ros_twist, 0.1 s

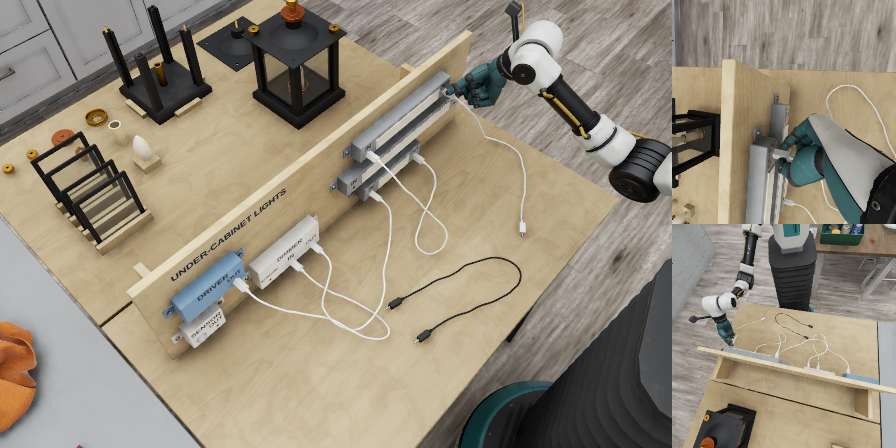R 624 -385 211, 79 41 -45, -17 -56 -81, 1, tips 11 40 121, 14 67 127, 6 45 63, -10 43 56, -22 42 51. Base. Camera 409 569 1058, 27 -50 -82, -89 -46 0

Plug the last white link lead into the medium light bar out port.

twist: {linear: {x: 0.000, y: 0.000, z: 0.000}, angular: {x: 0.00, y: 0.00, z: 0.00}}
gripper: {position: 0.013}
thumb: {thumb_x: 0.018, thumb_y: -0.057, thumb_z: 0.013}
index: {index_x: 0.000, index_y: 0.000, index_z: 0.000}
middle: {middle_x: 0.000, middle_y: -0.005, middle_z: 0.020}
ring: {ring_x: 0.001, ring_y: -0.006, ring_z: 0.020}
little: {little_x: -0.002, little_y: -0.005, little_z: 0.015}
cmd_vel: {linear: {x: 0.000, y: 0.000}, angular: {z: 0.00}}
